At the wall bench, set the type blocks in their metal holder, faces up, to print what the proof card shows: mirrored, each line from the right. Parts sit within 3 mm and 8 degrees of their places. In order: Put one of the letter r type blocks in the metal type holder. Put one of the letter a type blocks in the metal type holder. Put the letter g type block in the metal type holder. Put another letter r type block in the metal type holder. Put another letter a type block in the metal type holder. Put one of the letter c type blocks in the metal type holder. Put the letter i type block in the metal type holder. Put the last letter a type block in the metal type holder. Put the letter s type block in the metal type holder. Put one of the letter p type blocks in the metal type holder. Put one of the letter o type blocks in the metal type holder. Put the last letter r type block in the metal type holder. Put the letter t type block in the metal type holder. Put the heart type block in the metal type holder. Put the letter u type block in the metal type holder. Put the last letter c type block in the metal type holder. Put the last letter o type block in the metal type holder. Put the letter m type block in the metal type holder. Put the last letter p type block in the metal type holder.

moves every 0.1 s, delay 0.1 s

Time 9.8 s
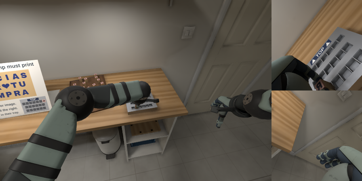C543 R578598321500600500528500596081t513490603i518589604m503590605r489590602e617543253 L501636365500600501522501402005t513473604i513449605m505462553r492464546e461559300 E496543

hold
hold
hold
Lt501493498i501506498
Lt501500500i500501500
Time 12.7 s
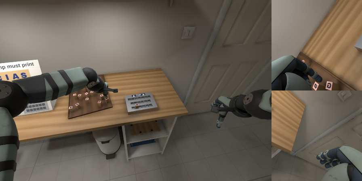C543 R579598321500600500528500596081t513490603i518589604m503590605r489590602e617543253 L453626374499600501507501400011t513478604i513444605m506463562r492466555e421551294 E496543

L438503511500506500500e474513492
L438504511500506500500e480514494
L442504511500505500500e487514497
L448507509500504500500e493516501
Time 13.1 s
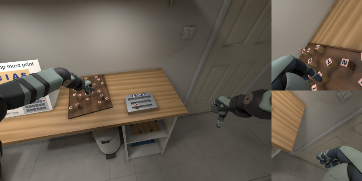C543 R579598321500600500528500596081t513490603i518589604m503590605r489590602e617543253 L428627379500600500499500400011t513478604i513444605m506463562r492466555e410555290 E496543

L459509507500504500500e498516503
L471511504500503500500e500516504
L484509502
L493505500
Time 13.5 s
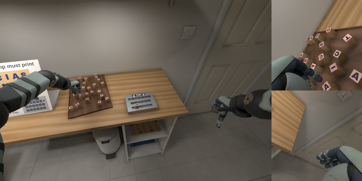C543 R579598321500600500528500596081t513490603i518589604m503590605r489590602e618543253 L410631382501600500493500400011t513478604i513444605m506463562r492466555e408561290 E496543

hold
hold
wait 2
L501499499
hold
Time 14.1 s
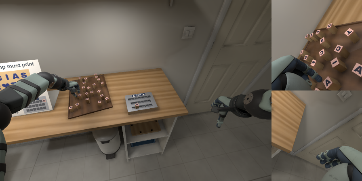C543 R579598321500600500528500596081t513490603i518589604m503590605r489590602e617543253 L408633383500600500493500400011t513478604i513444605m506463562r492466555e408563291 E496543

hold
hold
L502501504500501501500t500502500i500498500
L504504509
L503510507
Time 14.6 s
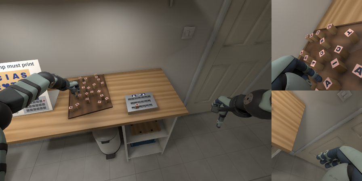C543 R579598321500600500528500596081t513490603i518589604m503590605r489590602e618543253 L409633384500600500492500400013t513478604i513443605m506463562r492466555e411564293 E496543

L501514502
L500513499
R499499498 L499510498
L499505498
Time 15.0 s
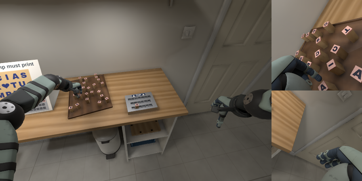C543 R579598321500600500528500596081t513490603i518589604m503590605r489590602e617543253 L409638385499600499492499400014t513480604i513442605m506463562r492466555e412567294 E496543

hold
hold
hold
Lt500497500i500504500
Lt500495500i500505500
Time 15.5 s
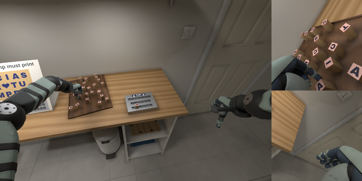C543 R579598321500600500528500596081t513490603i518589604m503590605r489590602e617543253 L409639385499600500492500400014t513480604i513442605m506463562r492466555e412568294 E496543

Li500505500
Lt500496500i500506500
Lt500497500i500506500
Lt500501500i500502500
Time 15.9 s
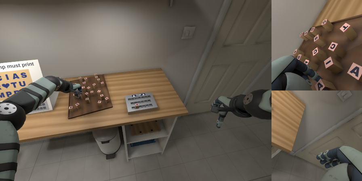C543 R579598321500600500528500596081t513490603i518589604m503590605r489590602e617543253 L409639385499600500492500400007t513475604i513448606m506463562r492466555e412568294 E496543

Lt500495499i501506498m500500499
Lt501489497i502510496m500500497r500500498
Lt501485495i502513495
Lm500500497r500500497
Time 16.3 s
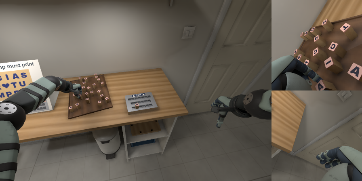C543 R579598321500600500528500596081t513490603i518589604m503590605r489590602e617543253 L409639385499600500492500400006t513475605i513450605m506463561r492466555e412568294 E496543

L500495498t501485495i502513495m500500497
L500486498r500500498
L500475498m500500497r500500498
L500467499
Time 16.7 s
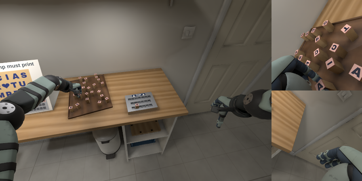C543 R579598321500600500528500596081t513490603i518589604m503590605r489590602e617543253 L409637385500600500492500400005t513474604i513450605m506463558r492466552e411567294 E496543

L505467497m500500498r500500498
L515472494500499500500m500500498r500500498
L529481491500497500500
L542491488500496500500m500500498r500499498
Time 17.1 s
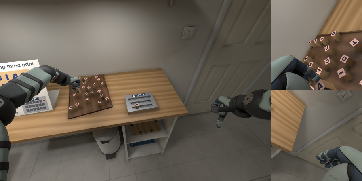C543 R579598321500600500528500596081t513490603i518589604m503590605r489590602e617543253 L413624384500600500493500400005t513474604i513450605m506463555r492466549e411556291 E496543

L554498485500495500500e506490500
L561500483500494500500
L565499481500494500500
L566499481500494500500t502486496m500499499r500499499
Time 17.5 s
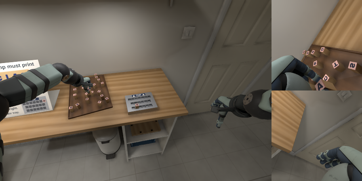C543 R579598321500600500528500596081t513490603i518589604m503590605r489590602e617543253 L433623380500600500500500400005t513474604i513450605m506463553r492465548e413553291 E496543

L566499481500494499500
L566499482500493499500
L566500482499493500500e545500512
L566500481499494500500
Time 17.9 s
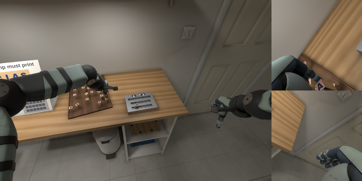C543 R579598321500600500528500596081t513490603i518589604m503590605r489590602e617543253 L461623372500600500509500400005t513474604i513450605m506462553r492465547e426549295 E496543

L562500482500494500500
L554499484500495500500
L543503487500496500500
L530508490500497499500
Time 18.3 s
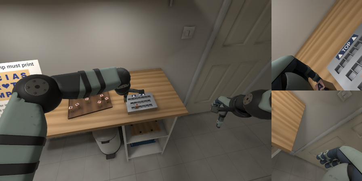C543 R579598321500600500528500596081t513490603i518589604m503590605r489590602e617543253 L486623366500600500518500402006t513474604i513450605m506462552r492465547e446549298 E496543

L517510494500498499500
L506505497
hold
hold
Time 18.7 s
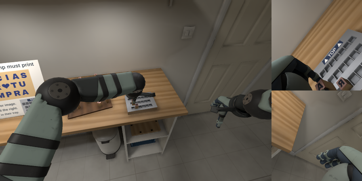C543 R578598321500600500528500596081t513490603i518589604m503590605r489590602e617543253 L495626363500600500521500402006t513474604i513450605m506462552r492465547e454551299 E496543

hold
hold
hold
L497499499
hold
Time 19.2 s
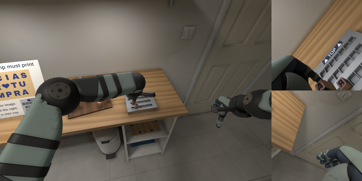C543 R578598321500600500528500596081t513490603i518589604m503590605r489590602e617543253 L496626363500600500521500402006t513474604i513450605m506462552r492465547e454551299 E496543

L498499499
hold
hold
L499504499500499501500
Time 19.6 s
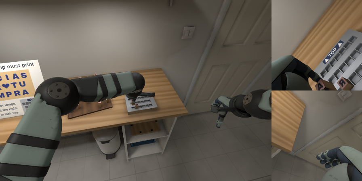C543 R579598321500600500528500596081t513490603i518589604m503590605r489590602e617543253 L495625364500600500521500402006t513474604i513450605m506462552r492465547e454551299 E496543

L499509499
L500515499
L499518499
L498516499
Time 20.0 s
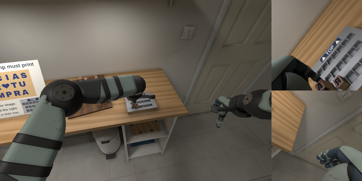C543 R578598321500600500528500596081t513490603i518589604m503590605r489590602e617543253 L495630364499600499522500402006t513474604i513450605m506462552r492465547e455553299 E496543

L499512499
L499509499
L499507499
L499506499
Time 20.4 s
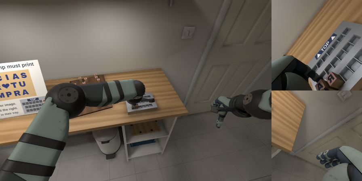C543 R578598321500600500528500596081t513490603i518589604m503590605r489590602e617543253 L495635364499600500522500402006t513474604i513450605m506462552r492465547e456557300 E496543

L499505499
hold
hold
Lt501489497i502510497r500499500
Lt500496499i500503499r500499500
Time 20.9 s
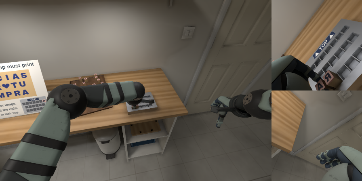C543 R578598321500600500528500596081t513490603i518589604m503590605r489590602e617543254 L495637364499600500522500402006t513474604i513450605m506462552r492464547e456558301 E496543

Lt500501500i500499500r500501500
Lr500501500
Lt500501500
Lt500501500i500499500
Lt500503500i500497500
hold
Lm500500501r500500501
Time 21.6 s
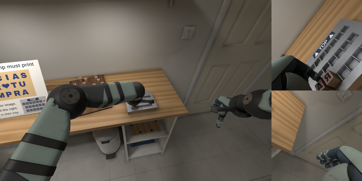C543 R578598321500600500528500596081t513490603i518589604m503590605r489590602e617543253 L495637364499600500522500402012t513478604i513446605m506462552r492465547e456558301 E496543

Lt500499500i499498500m500501504r500501504
L499499498t500499500m500502506r500502505
Lm500501506r500502505
L500497498i500499500r500500505
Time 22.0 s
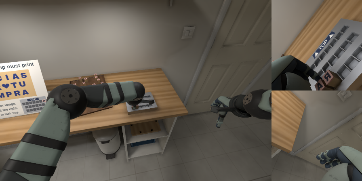C543 R578598321500600500528500596081t513490603i518589604m503590605r489590602e617543253 L495637364499600500522500402011t513478604i512444605m506464558r492467551e456558301 E496543

L500492498m499499503
L499486498m499500502
L498480498r500500501
L497475497m500500502r500500501
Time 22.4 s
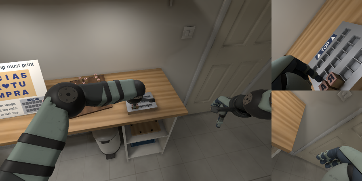C543 R578598321500600500528500596081t513490603i518589604m503590605r489590602e617543253 L495634363499600500522500402012t513478604i513443605m505463561r492466555e456556300 E496543

L492473492e489485496
L484474484500502500500e477483496
L472479474500504500500
L461485467500506500500
